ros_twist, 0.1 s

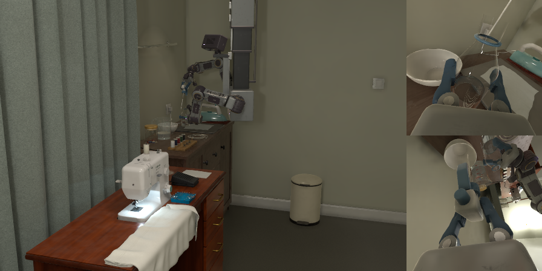R 402 -272 328, 34 60 -72, -87 50 0, 20. L 391 -136 132, 53 -84 -7, -84 -53 0, 62. Base. Camera 287 3312 776, -1 -97 -22, -100 1 0

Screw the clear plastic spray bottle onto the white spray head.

right_twist: {linear: {x: -0.008, y: 0.067, z: 0.025}, angular: {x: -0.37, y: -0.09, z: 0.65}}
right_gripper: {position: 0.000}
left_twist: {linear: {x: 0.005, y: -0.010, z: -0.097}, angular: {x: 0.00, y: 0.00, z: 0.00}}
left_gripper: {position: 0.053}
cmd_vel: {linear: {x: 0.000, y: 0.000}, angular: {z: 0.00}}
